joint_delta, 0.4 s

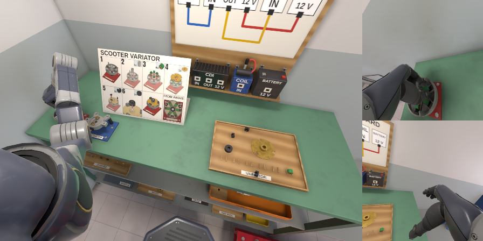R joints 97 50 -26 131 71 -100 27, 338 -408 1130, 46 15 -87, 81 -46 36, 96, tips 15 -12 123, 21 106 124, 4 106 125, -13 107 122, -28 104 102. L joints 49 61 -13 40 -25 -92 82, 428 696 886, 4 3 -100, 57 -82 0, 2, tips 16 -34 124, 16 -57 125, 7 -45 63, -10 -43 56, -22 -41 51. Torso joints 568. Base. Head 18 52. Camera 104 24 1422, 59 19 -78, 31 -95 0

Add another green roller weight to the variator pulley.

L499495500495499509505498t501486495i502513495m500501501r500500500l501500500 B500500500 E500500
